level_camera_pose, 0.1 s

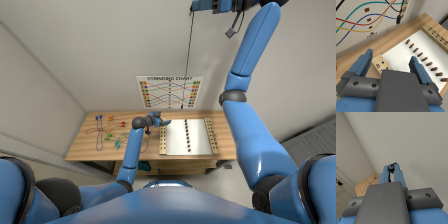R 105 88 548, -81 21 55, 56 0 83, 14. L -27 646 444, 58 57 58, 70 0 -71, 94. Base. Camera 1597, 0 80 60, 100 0 0
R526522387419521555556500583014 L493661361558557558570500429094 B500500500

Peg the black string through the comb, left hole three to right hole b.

R526522387419521555556500583000 L495662362558558558570500429094
